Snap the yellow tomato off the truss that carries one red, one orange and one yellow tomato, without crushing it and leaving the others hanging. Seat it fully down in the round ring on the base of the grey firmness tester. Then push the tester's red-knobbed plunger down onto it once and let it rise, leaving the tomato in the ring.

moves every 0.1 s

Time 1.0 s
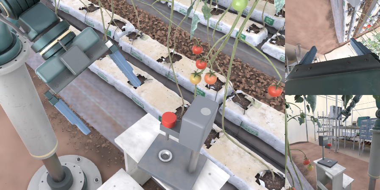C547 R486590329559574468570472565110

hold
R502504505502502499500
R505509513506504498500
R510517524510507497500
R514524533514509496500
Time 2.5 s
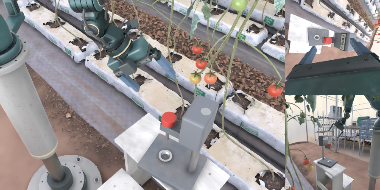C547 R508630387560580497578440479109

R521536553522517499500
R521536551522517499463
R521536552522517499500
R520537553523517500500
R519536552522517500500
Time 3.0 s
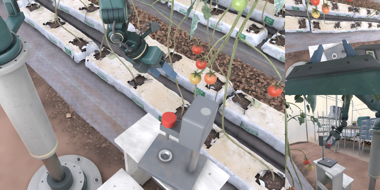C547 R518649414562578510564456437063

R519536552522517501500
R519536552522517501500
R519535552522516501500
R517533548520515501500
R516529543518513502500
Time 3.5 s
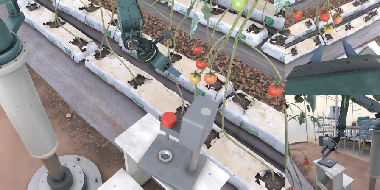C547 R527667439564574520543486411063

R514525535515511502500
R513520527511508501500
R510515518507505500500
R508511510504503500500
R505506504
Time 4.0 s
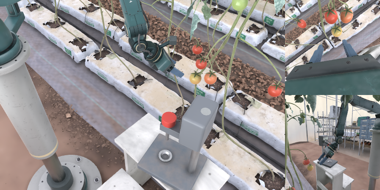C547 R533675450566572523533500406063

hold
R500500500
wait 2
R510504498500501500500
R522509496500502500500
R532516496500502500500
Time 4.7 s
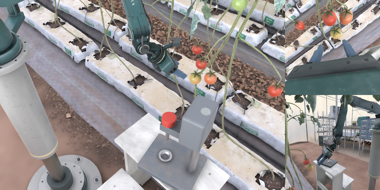C547 R537677449566572522532500405063

R534522499500502500497
R533525501500502500497
R527524504
R519518504
R512513504500500500497
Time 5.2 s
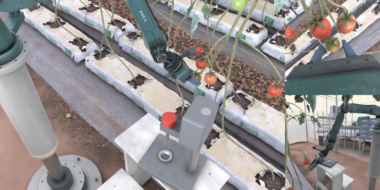C547 R552688450566572521530500405060

R506507502
R502502501500500500497
R500500500
R500499500500500500497
hold
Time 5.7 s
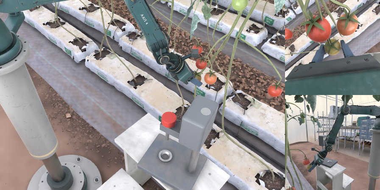C547 R553690451566572521530500405051

R500500500500500500497
hold
R500500500500500500497
hold
R500500500500500500497
hold
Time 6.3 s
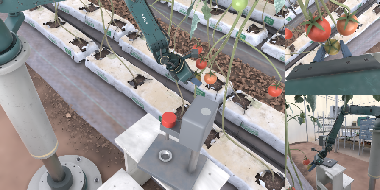C547 R553690451566572521530500405045

R500500500500500500497
R500500500500500500497
R500500500500500500497
R500500500500500500497
R500500500500500500497
R500500500500500500497
R500500500500500500497
R500500500500500500497
R499501500500500500497
R498502500500500499497
R496503499501500497497
R494505499501500496497
R490506495501500496500
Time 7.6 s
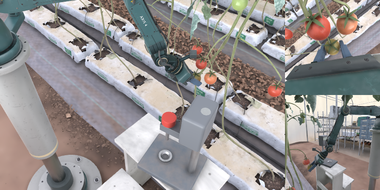C547 R553690451569569522530500405044

R484509489501501497497
R476512477501504498500
R474507467501506498500
R472506458501508500497
R469505452501510501500
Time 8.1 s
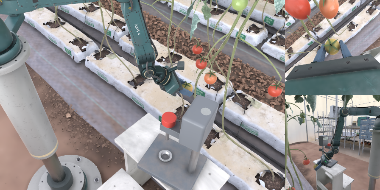C547 R542694438573566518523501403044

R467504450501511501500
R467504450500511501500
R467504449500510501500
R467504448500510501500
R468504448500510500500
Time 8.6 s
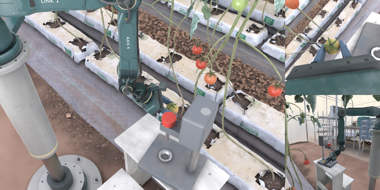C547 R526696412574567505505502400044

R469504449499511500500
R470504449499511500500
R472504451499510500500
R476504457499509500500
R482503463499508500500
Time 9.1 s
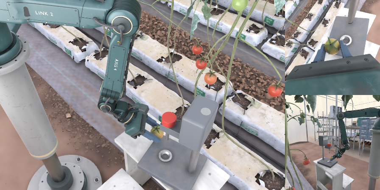C547 R512698388574567491487501401044

R489503472499506500500
R497503482499504500500
R500502490
R501501496
hold
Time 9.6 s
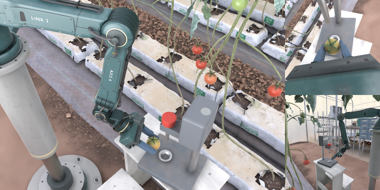C547 R509699379573567486481500402044

hold
hold
R509500497
R518501494
R524505492
R522511492
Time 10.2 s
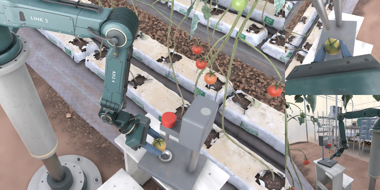C547 R515700377573567486481500402044

R516517494
R509520497
R503516499
R500511500500500500526
hold
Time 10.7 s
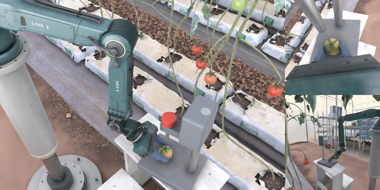C547 R520708376573567486481500402044

hold
R500500500
hold
hold
hold
hold
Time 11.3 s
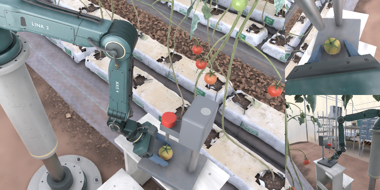C547 R520709376573567486481500402070

R492494502
R484485504
R480472504501500501500
R480461504501500503460
R482452503501501504460
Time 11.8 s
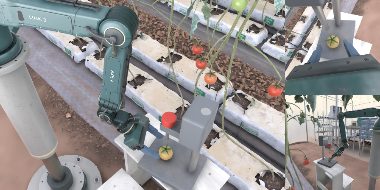C547 R512696377571569486481500402070

R484447503501501504460
R487445502501500504460
R490444502501500504464
R494442502501501505500
R499445501501501505500
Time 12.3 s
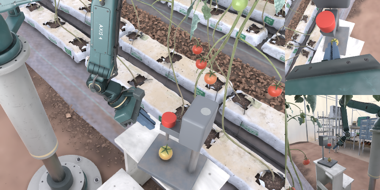C547 R506667378565575487480500402003

R509449498
R518457496501500502500
R526469494
R528482493500500500500
R523498495499500499500
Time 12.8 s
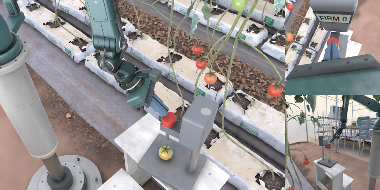C547 R516651376564576487479500402003

R516511497
R508521499
R503524499
R501527500
R500530500
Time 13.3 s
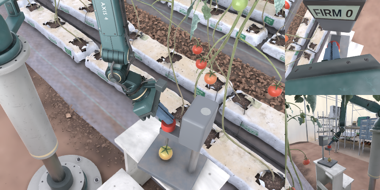C547 R519661376564576487479500402003

R500529500
R500527500
R500519500
hold
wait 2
R500506500
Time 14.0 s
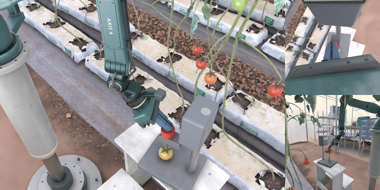C547 R519669376565575486479500402003

R500507500
R501509500
R501510500
R500510500
R500500500500500500500
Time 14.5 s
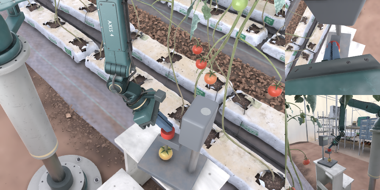C547 R519670376565575486479500402003

hold
hold
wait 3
R501500500
R501494500
R501486500
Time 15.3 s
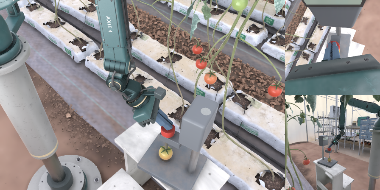C547 R519667376565575486479500402003

R501480500
R501475500
R500474500
R499475500
R496477501500500500540
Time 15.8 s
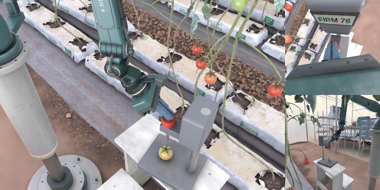C547 R519654376564575486479500402003

R486481503500500500540
R476483505500500500540
R464488508500500500540
R458491510500500500540
R461495509500500500540
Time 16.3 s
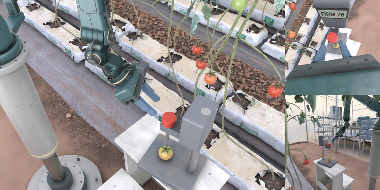C547 R506647379564575486479500402043

R470497507500500500539
R483499504
hold
hold
hold
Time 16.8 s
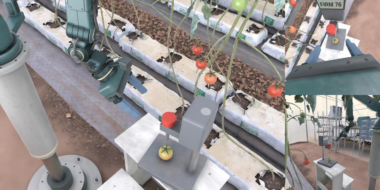C547 R498646380564575486479500402082

hold
hold
hold
hold
hold
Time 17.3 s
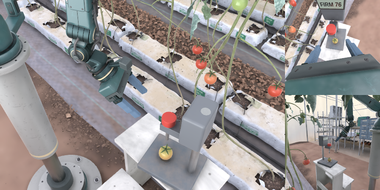C547 R498646380564575486479500402082

hold
hold
hold
hold
hold
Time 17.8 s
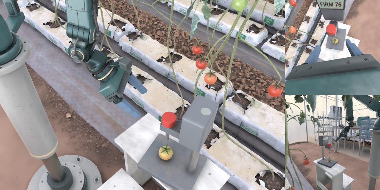C547 R498646380564575486479500402082

done
